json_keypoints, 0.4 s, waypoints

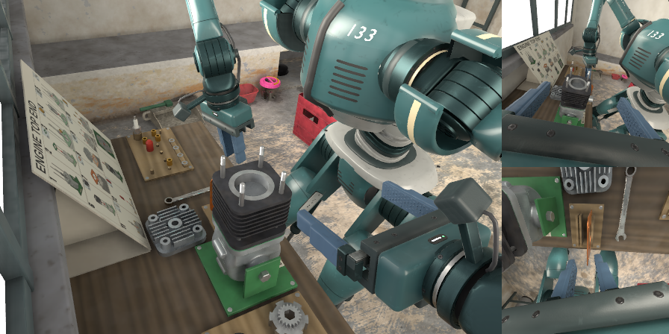R 278 -57 884, -17 12 -98, 22 -96 -16, 30. L 311 305 1073, 0 -97 -26, -100 0 0, 110. Base. Camera 563 511 1366, -39 -67 -63, -89 45 6
{"right": {"points": [298.5, -71.4, 1001.2, 272.4, -32.7, 887.8, 283.4, -80.5, 879.9]}, "left": {"points": [310.0, 420.8, 1104.3, 245.8, 304.6, 1073.1, 375.3, 305.1, 1073.5]}, "base": [0.0, 0.0, 0.000]}

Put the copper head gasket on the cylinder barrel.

{"right": {"points": [278.6, -59.1, 996.9, 276.4, -32.1, 877.4, 277.2, -81.7, 876.5]}, "left": {"points": [310.1, 420.7, 1104.7, 246.1, 304.5, 1073.2, 375.6, 305.2, 1073.7]}}
